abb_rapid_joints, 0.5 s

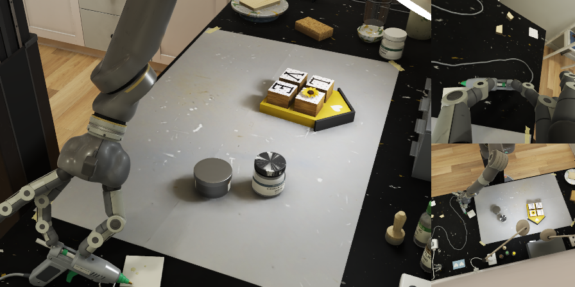R joints 2 70 -39 116 33 -6 119, 360 -434 115, -13 -61 -78, -94 -17 28, 34, tips 0 -30 175, 30 116 164, 0 27 177, -30 116 164. Torso joints 921. Base. Camera 762 -943 782, -23 76 -61, 95 31 2
MoveAbsJ [1.7,69.7,-38.6,116.3,32.5,-5.6,119.0], vmax, fine, tool0;
g_MoveTo 33.9;
Set_thumb [0.0,-30.0,174.9];
Set_index [30.3,115.6,164.2];
Set_middle [0.0,27.2,177.1];
Set_ring [-30.3,115.7,164.1];
Set_torso [921.5];
Set_base [0.0,0.0,0.0];

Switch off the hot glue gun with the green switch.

MoveAbsJ [1.5,69.6,-38.8,116.3,32.5,-5.3,118.9], vmax, fine, tool0;
g_MoveTo 14.9;
Set_thumb [0.0,-27.0,175.2];
Set_index [30.3,111.9,167.3];
Set_middle [0.0,22.6,177.2];
Set_ring [-30.3,111.6,166.5];
Set_base [-0.2,0.0,0.0];
